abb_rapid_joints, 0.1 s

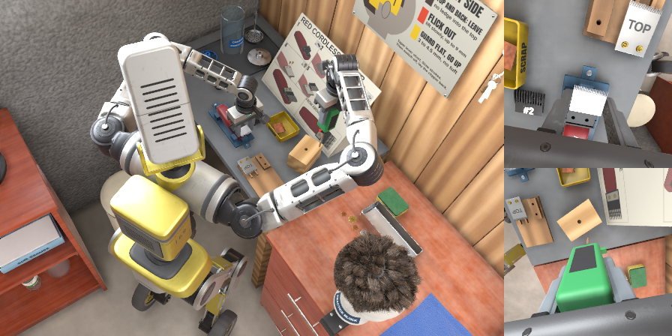R joints 132 39 -121 85 -58 92 -27, 473 -233 280, 0 0 -100, 90 -43 0, 42. L joints 100 17 -109 95 99 -73 -40, 425 23 75, 0 -1 -100, -91 42 0, 41. Torso joints 363. Base. Camera -422 -445 1383, 47 24 -85, 52 -85 5
T_ROB_R: MoveAbsJ [132.2,38.9,-121.0,85.4,-58.4,91.5,-26.7], vmax, fine, tool0;
T_ROB_R: g_MoveTo 41.9;
T_ROB_L: MoveAbsJ [100.2,16.6,-108.7,95.0,99.0,-73.1,-39.5], vmax, fine, tool0;
T_ROB_L: g_MoveTo 40.9;
Set_torso [362.7];
Set_base [0.0,0.0,0.0];

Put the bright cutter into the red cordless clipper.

T_ROB_R: MoveAbsJ [132.3,38.9,-120.9,85.4,-58.3,91.7,-26.7], vmax, fine, tool0;
T_ROB_R: g_MoveTo 31.9;
T_ROB_L: MoveAbsJ [98.7,17.6,-109.9,94.3,97.2,-72.3,-40.4], vmax, fine, tool0;
T_ROB_L: g_MoveTo 31.9;
